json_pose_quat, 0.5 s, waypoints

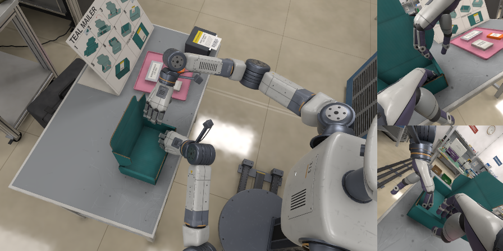R 619 -161 88, 7 17 -98, 4 98 18, 29, tips 15 24 125, 21 69 125, 4 69 125, -12 69 121, -28 72 109. L 532 -118 21, -1 -34 -94, -99 12 -3, 92, tips 15 6 124, 21 -100 126, 4 -100 125, -13 -102 121, -28 -101 104. Base. Camera 435 288 994, 7 -44 -89, -95 -30 7
{"right": {"position": [0.619, -0.161, 0.088], "rotation": [0.033, 0.023, 0.995, 0.087], "gripper": 0.029, "thumb": [0.015, 0.024, 0.125], "index": [0.021, 0.069, 0.125], "middle": [0.004, 0.069, 0.125], "ring": [-0.012, 0.069, 0.121], "little": [-0.028, 0.072, 0.109]}, "left": {"position": [0.532, -0.118, 0.021], "rotation": [0.121, 0.651, -0.738, 0.127], "gripper": 0.092, "thumb": [0.015, 0.006, 0.124], "index": [0.021, -0.100, 0.126], "middle": [0.004, -0.100, 0.125], "ring": [-0.013, -0.102, 0.121], "little": [-0.028, -0.101, 0.104]}, "base": [0.000, 0.000, 0.000]}

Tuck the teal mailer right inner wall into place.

{"right": {"position": [0.616, -0.162, 0.086], "rotation": [0.028, 0.021, 0.996, 0.087], "gripper": 0.030, "little": [-0.027, 0.072, 0.109]}, "left": {"position": [0.532, -0.117, 0.019], "rotation": [0.124, 0.653, -0.737, 0.124], "thumb": [0.015, 0.007, 0.124], "index": [0.022, -0.100, 0.126], "middle": [0.004, -0.100, 0.126], "ring": [-0.014, -0.099, 0.121], "little": [-0.028, -0.100, 0.105]}}
